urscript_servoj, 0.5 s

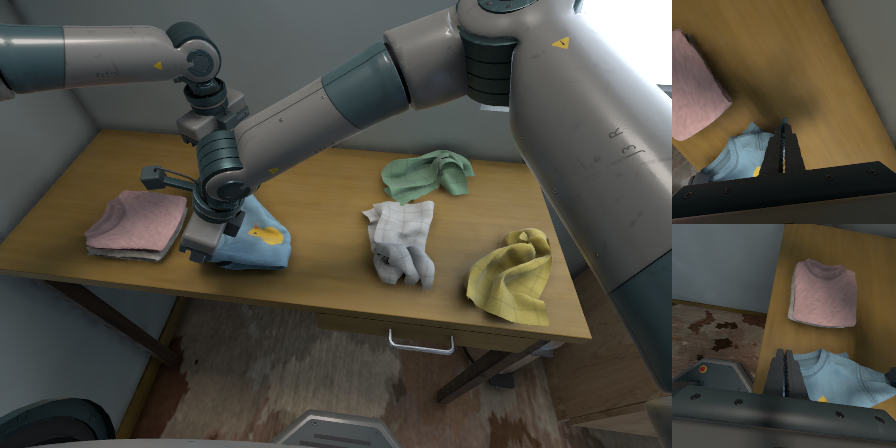R joints 100 -12 -112 99 -97 39 26, 418 302 896, 0 46 -89, 100 1 0, 4. L joints 96 47 -106 99 -88 78 -64, 620 297 906, 0 0 -100, 91 -42 0, 4. Torso joints 696. Base. Head 7 53. Camera 130 12 1413, 60 7 -80, 12 -99 0
servoj([1.7443, -0.2136, -1.9632, 1.7340, -1.6937, 0.6784, 0.4606]) # right
rq_move(247) # right
servoj([1.6748, 0.8219, -1.8446, 1.7330, -1.5370, 1.3622, -1.1088]) # left
rq_move(247) # left
set_torso([0.696])
set_base([0.000, 0.000, 0.0000])
set_head([0.1219, 0.9205])

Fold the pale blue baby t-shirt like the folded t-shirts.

servoj([1.7611, -0.2033, -1.9451, 1.7457, -1.6689, 0.6905, 0.4487]) # right
rq_move(245) # right
servoj([1.6744, 0.8219, -1.8449, 1.7327, -1.5367, 1.3614, -1.1097]) # left
rq_move(244) # left
set_head([0.1202, 0.9188])
